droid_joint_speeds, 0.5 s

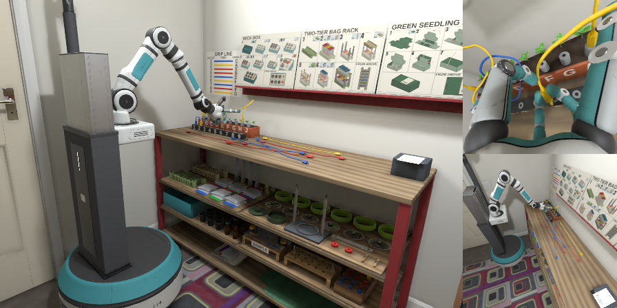R joints 8 28 120 153 35 10, 732 -16 891, 89 13 -43, -41 -16 -90, 22, tips 0 -18 132, 112 -37 129, 12 15 133, -12 15 133, -113 -36 129. Torso joints 563. Base. Camera -622 -1312 1173, 71 65 -27, 68 -74 2

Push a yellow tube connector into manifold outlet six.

[-0.06, 0.15, -0.10, 0.24, 0.06, -0.19, 0.96, 0.000, 0.000, 0.000, 0.000, 0.000, 0.000, -0.002, 0.002, 0.000, 0.002, 0.000, -0.001, 0.000, 0.000, 0.000, 0.000, 0.000, 0.000, 0.000]
